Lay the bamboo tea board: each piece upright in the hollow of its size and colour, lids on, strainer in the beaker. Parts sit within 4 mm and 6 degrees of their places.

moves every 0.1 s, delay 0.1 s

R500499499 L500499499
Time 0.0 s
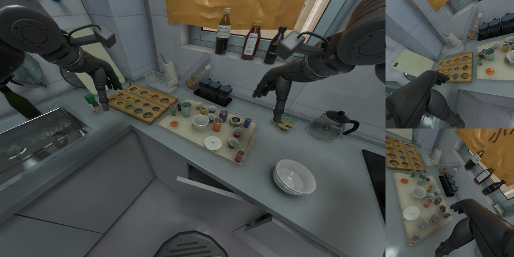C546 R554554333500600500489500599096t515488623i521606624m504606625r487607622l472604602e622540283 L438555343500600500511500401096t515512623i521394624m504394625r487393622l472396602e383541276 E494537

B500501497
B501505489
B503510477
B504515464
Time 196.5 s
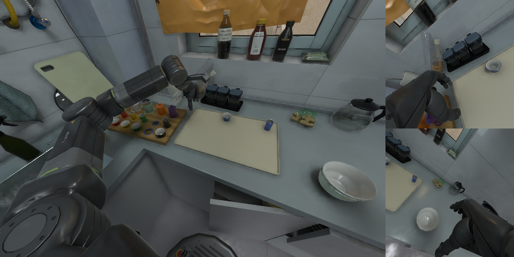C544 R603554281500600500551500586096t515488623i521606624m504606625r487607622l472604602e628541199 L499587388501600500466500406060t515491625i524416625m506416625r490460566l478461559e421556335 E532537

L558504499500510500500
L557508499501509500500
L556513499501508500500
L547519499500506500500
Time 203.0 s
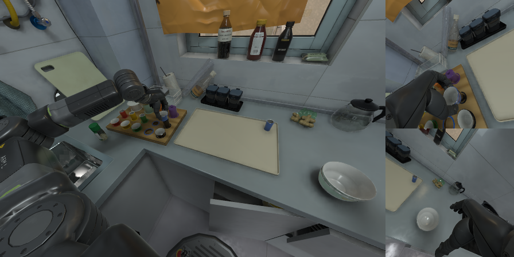C544 R603554282500600500551500586096t515488623i521606624m504606625r487607622l472604602e628541200 L451589372501600501484501401037t515480624i524428625m507428625r490457556l478458551e380551301 E532537

L454516490500495501500e480494461
L468521493
L483523496
L494519499499500500500
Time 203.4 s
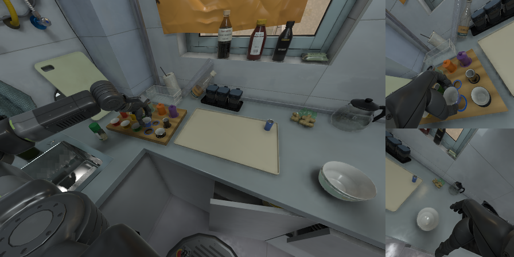C544 R603554281500600500551500586096t515488623i521606624m504606625r487607622l472604602e628541200 L435596369501600501490501401037t515480624i524428625m507428625r490457556l478458551e375549289 E532537

L499512500
L501506500500499500500
L501503499
hold
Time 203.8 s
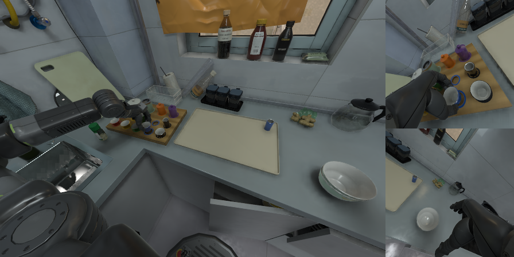C544 R603554281500600500551500586096t515488623i521606624m504606625r487607622l472604602e628541200 L434602368501600500490500400037t515480624i524428625m507428625r490457556l478458551e374548289 E532537

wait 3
L501499500
hold
hold
L501499499
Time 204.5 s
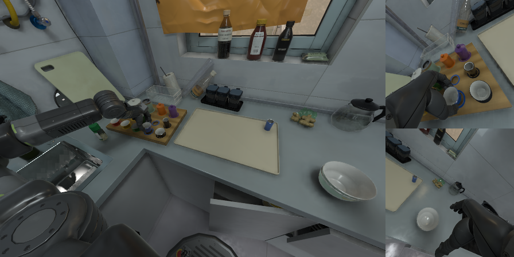C544 R603554281500600500551500586096t515488623i521606624m504606625r487607622l472604602e628541200 L434602369501600500490500400037t515480624i524428625m507428625r490457556l478458551e375548289 E532537

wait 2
L501502500
L500505500
L500508499
L500508499
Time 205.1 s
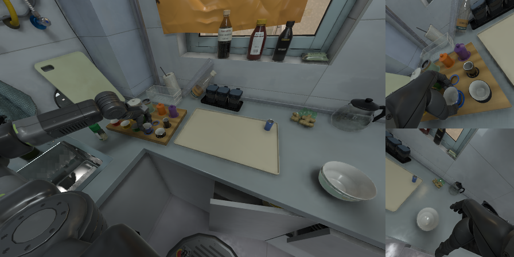C544 R603554281500600500551500586096t515488623i521606624m504606625r487607622l472604602e628541200 L434604369501600500490500400037t515480624i524428625m507428625r490457556l478458551e375548289 E532537

L501507499
L501505500t501491499i500505499m500504499
Lt500497500i500502500m500502500
L500501500t500501500i500499500m500499500
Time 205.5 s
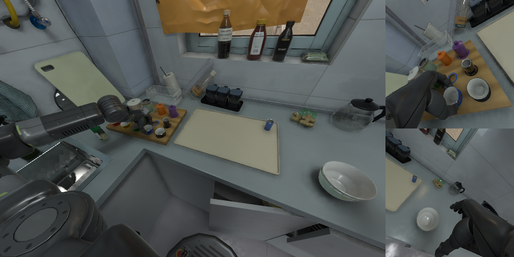C544 R603554281500600500551500586096t515488623i521606624m504606625r487607622l472604602e628541200 L434607369501600500490500400037t515480624i524428625m507428625r490457556l478458551e375548290 E532537

Lt500501500i500498500m500499500
Lt500501500i500498500m500498500
L500499499t500502500i500498500m500497500
Lt500505500i500494500m500494500r500501501l500501501
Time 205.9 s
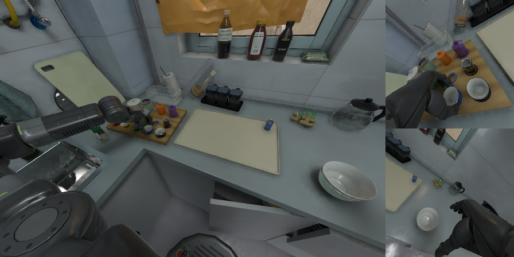C544 R603554281500600500551500586096t515488623i521606624m504606625r487607622l472604602e628541200 L434607369501600500490500400041t515482625i524425626m507426626r490457556l478458551e375548290 E532537

Lt500509500i500490500m500490500r500501502
Lt500507500i500492500r500502506l501502505
Lr500501504l501501503
Lr500501507l501501506
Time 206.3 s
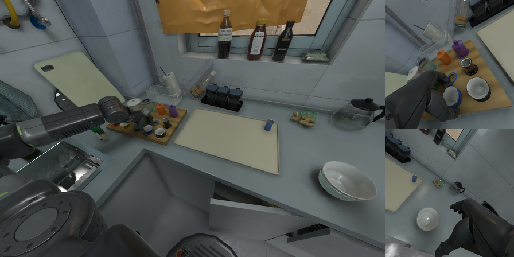C544 R603554281500600500551500586096t515488623i521606624m504606625r487607622l472604602e628541200 L434607369501600500490500400059t515490625i524416626m507416626r490459560l478460554e375548289 E532537

L500495499r500501505
L501489499r500501503l500501504
L504480500r500500501
L509473499500501500500m500501500r500500501
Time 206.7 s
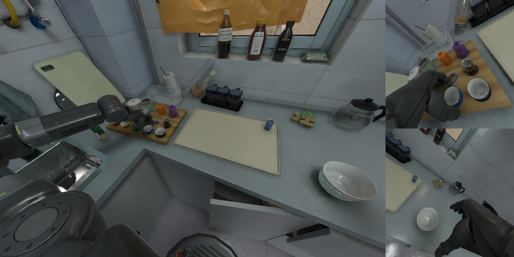C544 R603554281500600500551500586096t515488623i521606624m504606625r487607622l472604602e628541200 L434604369501600500491500400060t515491625i524416626m507416626r490460565l479461559e375548289 E532537

L522471499500503500500t500496500i500505500m500505500
L538473499500505500500
L550479499500506500500t500496500i500505500m500505500
L554485499500506500500t500496500i500505500m500505500
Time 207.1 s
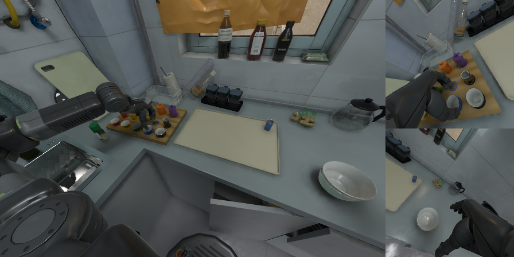C544 R603554281500600500551500586096t515488623i521606624m504606625r487607622l472604602e628541200 L445594369501600500486500401053t515488625i524420626m507420626r490460566l478461560e379551299 E532537

L556490499500507500500t500496500
L556493498500507500500t500496500
L556495498500507500500t500497499i500503499m500502499e535506540
L557495498501508500500t500492499i499504499m500504499r500500497l501499498
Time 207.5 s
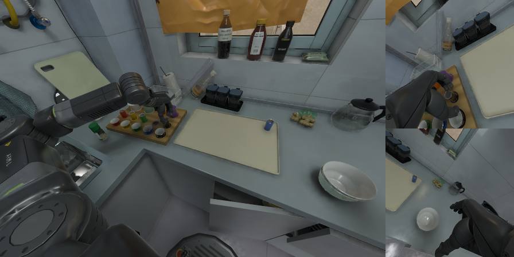C544 R603554281500600500551500586096t515488623i521606624m504606625r487607622l472604602e628541200 L468590368501600500476500403044t515483625i524424626m507424626r490460566l478461560e391554316 E532537

L557496498501509500500t500499500i500499500m500499500r499500500l501500500
L556498498500509500500r500500501
L555498498500508500500l500500501
L556498498500509500500t500502500
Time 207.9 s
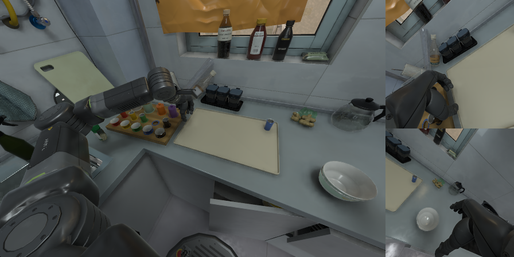C544 R603554281500600500551500586096t515488623i521606624m504606625r487607622l472604602e628541200 L492589368500600500464500407042t515481624i524424625m507424625r490460566l479461560e409556329 E532537

L556498498501509500500
L555498498501509500500e545500518
L556499498500509499500e546499515
L556498498500509499500
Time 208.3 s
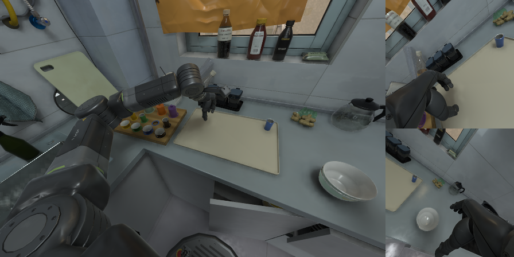C544 R603554281500600500551500586096t515488623i521606624m504606625r487607622l472604602e627541199 L515589368500600500453500412043t515482624i524424625m507424625r490460566l479461560e428557338 E532537

L556499498500508500500
L556498498501508500500
L555499498501508500500
L555499498501508499500e549497500
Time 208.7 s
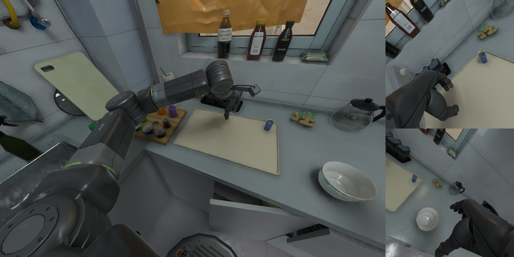C544 R603554281500600500551500586096t515488623i521606624m504606625r487607622l472604602e627541199 L538589367500600500443500418043t515482624i524424625m507424625r490460566l479461560e449557341 E532537

L554500498500508499500e549496497
L554501498500508499500e550497494
L555503498500507499500
L553505499501506499500
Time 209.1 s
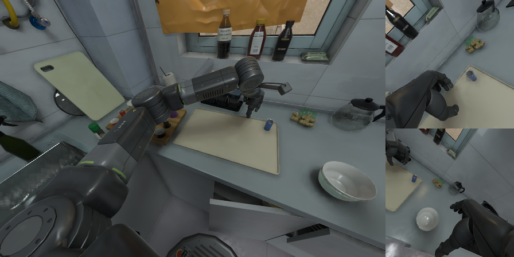C545 R603554281500600500551500586096t515488623i521606624m504606625r487607622l472604602e627541199 L561589367500600499433499425043t515482624i524424625m507424625r490460566l479461560e470555338 E532537

L545507499501505499500
L534511499501504500500
L519512500
L506511500
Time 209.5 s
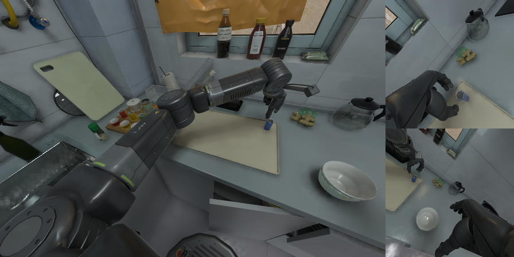C545 R603554281500600500551500586096t515488623i521606624m504606625r487607622l472604602e627540199 L579593366499600500429499430043t515482624i524424625m507424625r490460566l479461560e485556333 E532537

L499508500
L497504501500500499500
L498501500
hold
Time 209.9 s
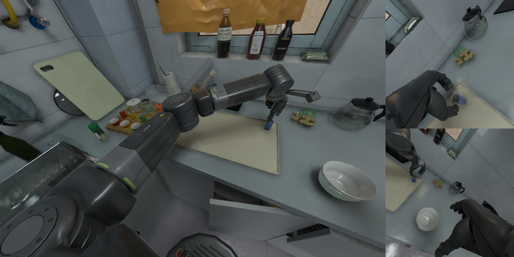C545 R603554281500600500551500586096t515488623i521606624m504606625r487607622l472604602e627540199 L580596367500600500428500430043t515482624i524424625m507424625r490460566l479461560e485558333 E532537

hold
hold
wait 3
L497498500
hold
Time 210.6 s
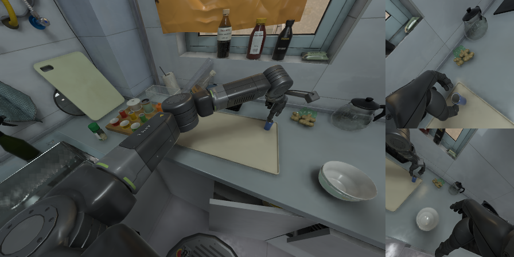C545 R603554281500600500551500586096t515488623i521606624m504606625r487607622l472604602e627540199 L579597367500600500428500430043t515482624i524424625m507424625r490460566l479461560e485558333 E532537

hold
L499499499
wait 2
L499503499
L499509499
L499514499
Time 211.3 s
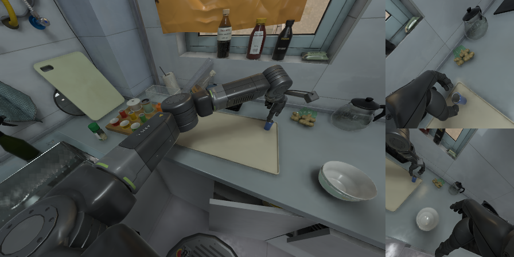C545 R603554281500600500551500586096t515488623i521606624m504606625r487607622l472604602e627540199 L579598367500600500428500430043t515482624i524424625m507424625r490460566l479461560e485559333 E532537

L499516500t500499500m500501500
L498513500t500498500i500501500
L498509500t501493499i499503499m500503499r500500498l500500499
L498505499t500499500i500501500m500501500r499500500l501500500
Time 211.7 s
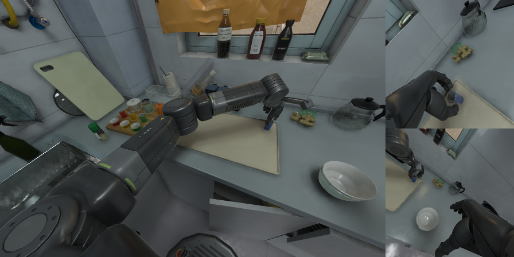C545 R603554281500600500551500586096t515488623i521606624m504606625r487607622l472604602e627540199 L579604367500600500428500430041t515481624i524425625m507425625r490460566l479461560e484562333 E532537

Lt500495500i500502500m500503500r500500499l500500499e501498499
Lt500502501i500501501m500501501r500500501l500500501
Lt500498500i500501500m500501500l500501500
Lt500493499i500504500m500504499r500500498l500500498
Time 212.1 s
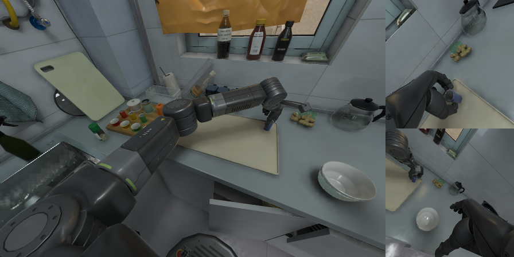C544 R603554281500600500551500586096t515488623i521606624m504606625r487607622l472604602e627541199 L579605367500600500429500430036t515478624i524427625m507427625r490460566l479461560e484562333 E532537

Lt500495500i500505500m500506500r500500501l501500500
Lt500492500i500510500m500510500r500500501l500500501
Lt500501500i500501500m500499500r500500501
Lt500496499i500499500m500499499r500500499l500500499
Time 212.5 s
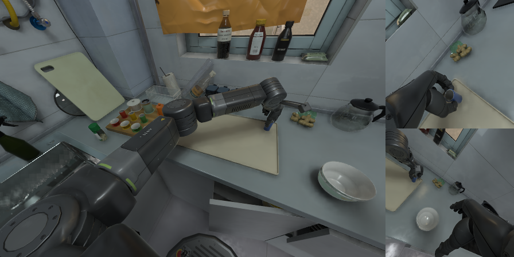C544 R603554281500600500551500586096t515488623i521606624m504606625r487607622l472604602e627541199 L579605367500600500428500430025t515473625i524433626m507433626r490460566l479461560e484562333 E532537

L499499500t501491497i499500499m500501498r500500497l501500497
L499497500t501491498i499503499m500504499
L499493500t500491498i499506499m499506499r500500497l501499497
L499487499r500500497
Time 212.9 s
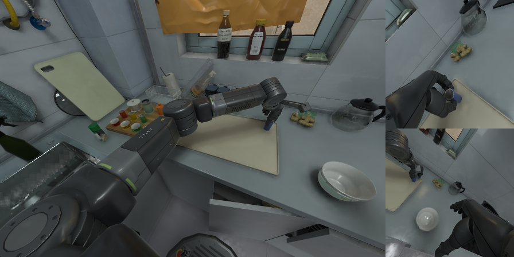C544 R603554281500600500551500586096t515488623i521606624m504606625r487607622l472604602e627541199 L579605367500600500428500430025t516471624i523432625m507431625r490460563l479461557e484562333 E532537

L499482499m500506498r500500497l501499498
L499482499t501490498r500500497l500500498
L498485500l500500498
L498490500r500499497l500500498
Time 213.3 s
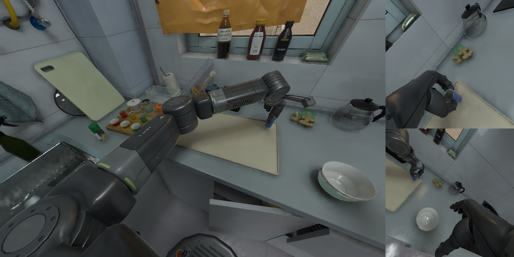C544 R603554281500600500551500586096t515488623i521606624m504606625r487607622l472604602e627541199 L580599367500600500428500430024t515472624i523433625m506432625r490460560l479460554e485559333 E532537

hold
hold
L498498499r499499499l500499499
L495494500
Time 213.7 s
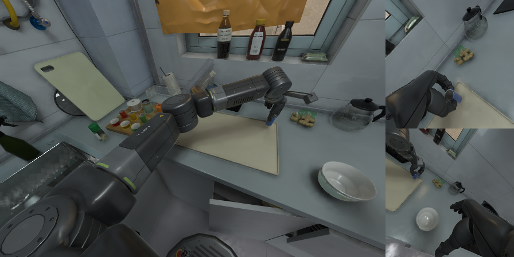C544 R603554281500600500551500586096t515488623i521606624m504606625r487607622l472604602e627541199 L579597367500600500428500430024t515471624i523433625m506432625r490459557l479460552e485559333 E532537

L489490501500498500500
L476487503500496500500r500499499l500499499
L461486505500494500500
L450487506500492499500e455496515
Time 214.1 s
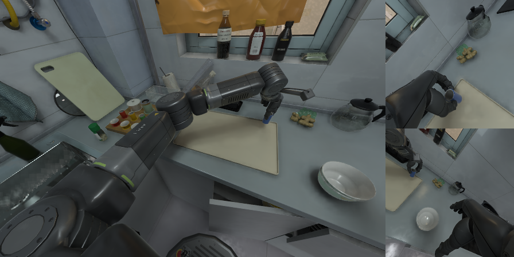C544 R603555281500600500551500586096t515488623i521606624m504606625r487607622l472604602e627541199 L571593368500600500432500427024t515471624i523433625m506432625r490458556l478458551e476558337 E532537

L445489507500491499500e451496513
L442491507500490500500e451497510
L442493506499489500500
L443494506499489500500
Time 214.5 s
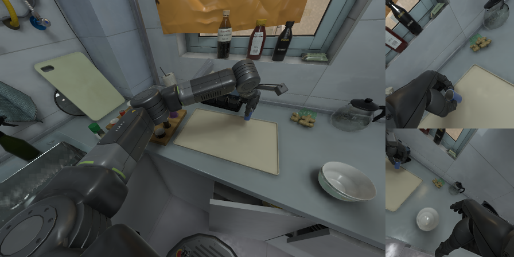C544 R603554281500600500551500586096t515488623i521606624m504606625r487607622l472604602e627541199 L548590370501600500443501418024t515471624i523433625m506432625r490458556l478458551e456557341 E532537

L443495507499489500500
L442495507500488501500
L442496507500487501500e455497495
L443496507499487500500e456496493
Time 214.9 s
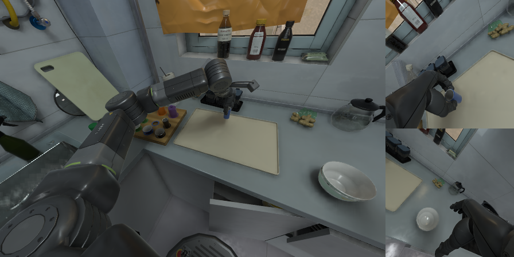C544 R603554281500600500551500586096t515488623i521606624m504606625r487607622l472604602e627541199 L525588373501600501458501409024t515471624i523433625m506432625r490458556l478458551e437557340 E532537

L443496507499488500500e457497490
L443496507500488500500e459498488
L443495506500487500500
L444496506499487500500
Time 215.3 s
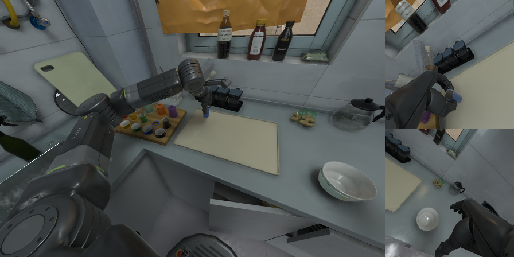C544 R603554281500600500551500586096t515488623i521606624m504606625r487607622l472604602e627541199 L501586376502600501475501403024t515471624i523433625m506432625r490458556l478458551e419556334 E532537

L444495507499488500500
L444496506500488500500
L444495506500488500500
L444496506500488501500
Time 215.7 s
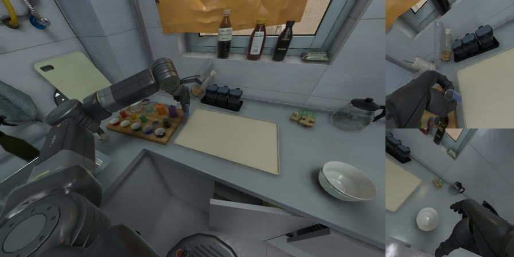C544 R603554281500600500551500586096t515488623i521606624m504606625r487607622l472604602e628541199 L478585378502600500492501400024t515471624i523433625m506432625r490458556l478458551e403555326 E532537

L443496507500489501500
L444499506500490500500
L445502506500490500500t500490498i500505499r500499500
L447509506500491500500
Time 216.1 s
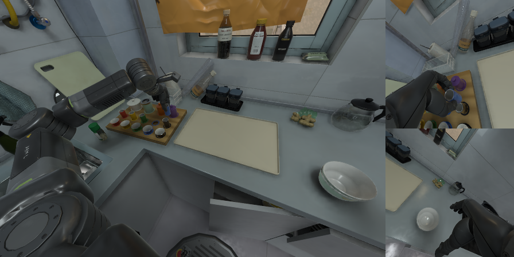C544 R603554281500600500551500586096t515488623i521606624m504606625r487607622l472604602e628541199 L455585381502600501508500400024t515471624i523433625m506432625r490458556l478458551e390554315 E532537

L453515505500492500500
L466522503500494500500
L481524501
L493519500
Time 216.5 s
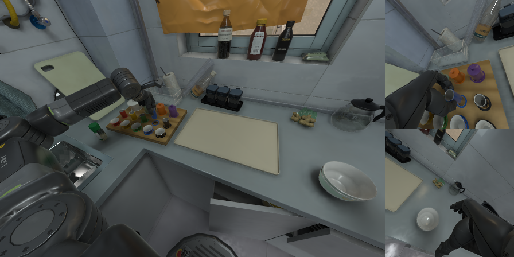C544 R603554281500600500551500586096t515488623i521606624m504606625r487607622l472604602e628541200 L440594383502600500516500401024t515472624i524433625m506432625r490457556l478458551e384553306 E532537

L498512500
L501506500
L500503499
hold
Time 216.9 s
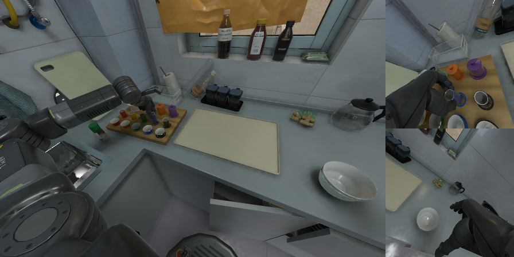C544 R603554281500600500551500586096t515488623i521606624m504606625r487607622l472604602e628541200 L440598383502600500516500401024t515472624i524433625m506432625r490457556l478458551e383553306 E532537

L500499499
L501499499
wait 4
L502498499
hold
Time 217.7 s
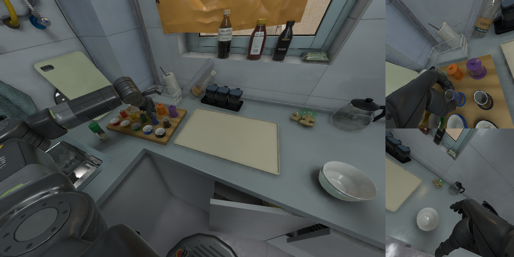C544 R603554281500600500551500586096t515488623i521606624m504606625r487607622l472604602e628541200 L440598383502600500516500401024t515472624i524433625m506432625r490457556l478458551e383553306 E532537

Lt501489497i499504499
hold
hold
L500502498
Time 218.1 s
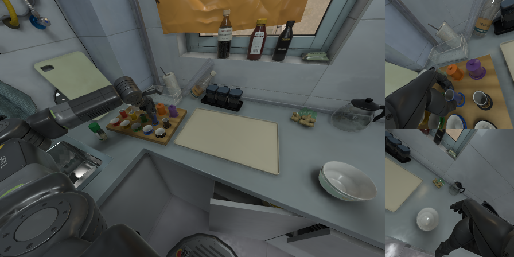C544 R603554281500600500551500586096t515488623i521606624m504606625r487607622l472604602e628541200 L440598383502600501516500401024t515471624i524433625m507432625r490457556l478458551e384553306 E532537

L500505498
L500508498
L500508499
L500506499
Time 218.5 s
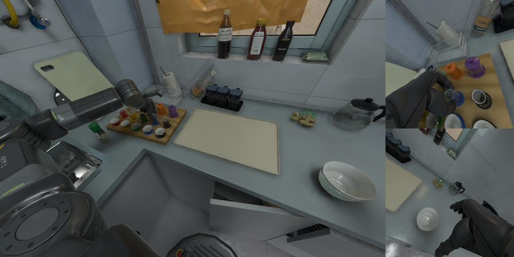C544 R603554281500600500551500586096t515488623i521606624m504606625r487607622l472604602e628541200 L440601383502600500516500401024t515471624i524433625m507432625r490457556l478458551e383553306 E532537

L500504499t501492498i500503499m500504499
L500502499t500497500i500501500m500501500
L500501499t500501500i500499500m500499500
Lt500501500i500499500m500499500
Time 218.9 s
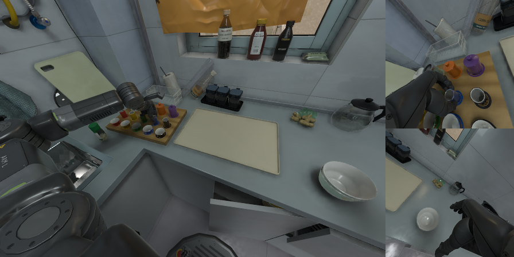C544 R603554281500600500551500586096t515488623i521606624m504606625r487607622l472604602e628541200 L440603383502600501516500401026t515472625i524432626m507431625r490457556l478458551e383553305 E532537

Lt500502500i500498500m500498500
Lt500502500i500497500m500498500
Lt500507500i500495500m500495500r500501501l500501501
Lt500508500i500494500m500494500r500500503
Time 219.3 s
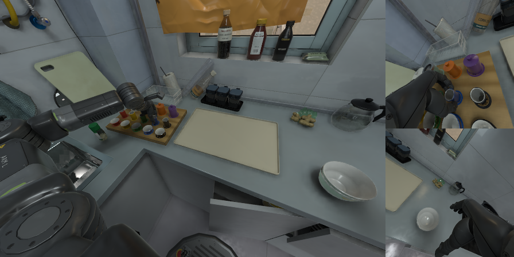C544 R603554281500600500551500586096t515488623i521606624m504606625r487607622l472604602e628541200 L440603383502600501516500401033t515476625i524428626m507428625r490457556l478459551e383553305 E532537

Lm500497500r500501504l501502505
Lm500499500r500501503l501501504
Lr500503504
L501495499r500502504l500500502
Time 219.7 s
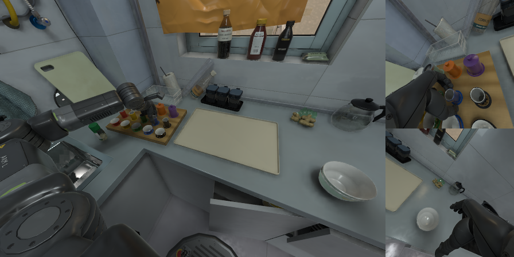C544 R603554281500600500551500586096t515488623i521606624m504606625r487607622l472604602e628541200 L440603383502600501516500401042t515482625i524424626m507424625r490459561l479460555e383553305 E532537

L501488499
L504478499500501500500r500500502l500500502
L508469498500502500500t500501500r500500502
L520465495500507500500t500506500i500494500m500494500l500500502
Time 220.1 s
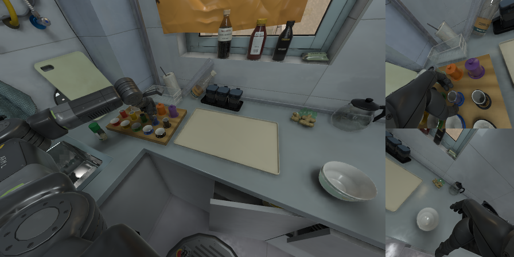C544 R603554281500600500551500586096t515488623i521606624m504606625r487607622l472604602e628541200 L442595383502600500515500401043t515482625i524424626m507424625r490460565l478460558e384553306 E532537

L533464493500512501500t500509500i500492500m500491500
L542468491500516501500l501500501e516499521
L543473490500518501500e516497519
L543477490500518501500
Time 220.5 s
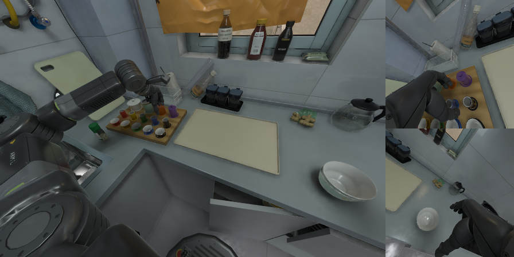C544 R603554281500600500551500586096t515488623i521606624m504606625r487607622l472604602e628541200 L457582380501600500494500400059t514490625i524416626m507416625r490460566l479460559e389553313 E532537

L542481490500517501500
L535491492500513500500
L525501494500509500500
L514501496500505500500
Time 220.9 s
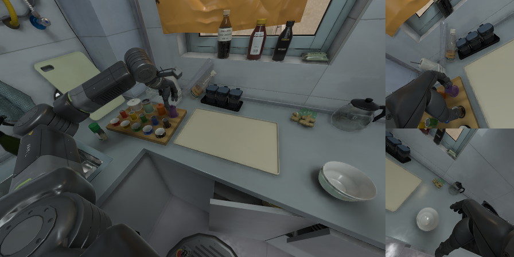C544 R603554281500600500551500586096t515488623i521606624m504606625r487607622l472604602e628541200 L471579377500600500475500403060t514491625i524416626m507415625r490460566l479460559e396553320 E532537

L505492498
L500486499
L499487499
L500491499
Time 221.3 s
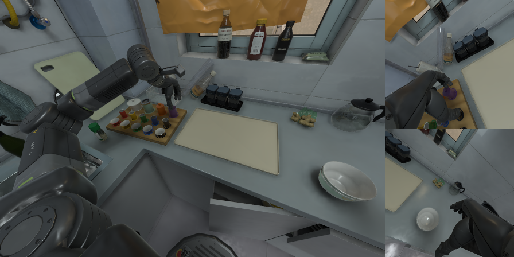C544 R603554281500600500551500586096t515488623i521606624m504606625r487607622l472604602e628541200 L473575377500600500473500404060t514491625i524416626m507415625r490460566l479460559e398552322 E532537

L500494499
L500496499
hold
hold
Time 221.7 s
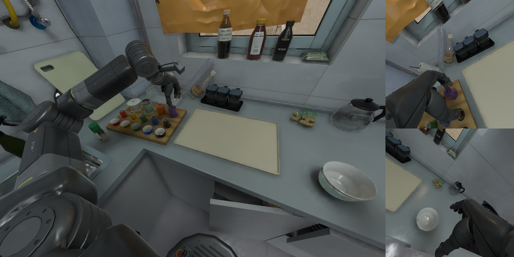C544 R603554281500600500551500586096t515488623i521606624m504606625r487607622l472604602e628541199 L473574377500600500473500404060t514491625i524416626m507415625r490460566l479460559e398552322 E532537

hold
hold
hold
hold
